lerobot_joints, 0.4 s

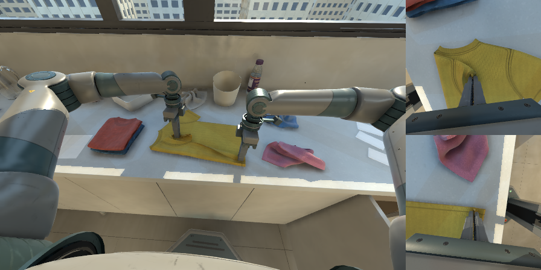R joints 92 35 -98 119 95 -83 -2, 475 -123 17, -13 1 -99, -99 8 13, 4. L joints 91 36 -97 101 97 -87 -30, 576 182 17, -14 1 -99, 99 -8 -14, 3. Torso joints 664. Base. Head 6 47. Camera 134 8 518, 67 7 -74, 10 -99 0
{"right_j1.pos": 91.9, "right_j2.pos": 34.6, "right_j3.pos": -98.1, "right_j4.pos": 119.2, "right_j5.pos": 95.5, "right_j6.pos": -83.2, "right_j7.pos": -1.8, "right_grip.pos": 3, "left_j1.pos": 91.5, "left_j2.pos": 36.4, "left_j3.pos": -97.3, "left_j4.pos": 101.1, "left_j5.pos": 96.6, "left_j6.pos": -87.2, "left_j7.pos": -30.3, "left_grip.pos": 2, "t1.pos": 664.0, "forward.pos": 0.0, "left.pos": 0.0, "turn_left.pos": 0.0, "pan.pos": 5.8, "tilt.pos": 47.5}

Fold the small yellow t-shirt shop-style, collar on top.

{"right_j1.pos": 91.5, "right_j2.pos": 34.9, "right_j3.pos": -98.2, "right_j4.pos": 123.1, "right_j5.pos": 95.0, "right_j6.pos": -82.9, "right_j7.pos": 1.8, "right_grip.pos": 1, "left_j1.pos": 91.2, "left_j2.pos": 38.1, "left_j3.pos": -97.4, "left_j4.pos": 105.7, "left_j5.pos": 96.3, "left_j6.pos": -87.1, "left_j7.pos": -27.4, "left_grip.pos": 1, "t1.pos": 663.5, "forward.pos": 0.0, "left.pos": 0.0, "turn_left.pos": 0.0, "pan.pos": 5.8, "tilt.pos": 47.5}
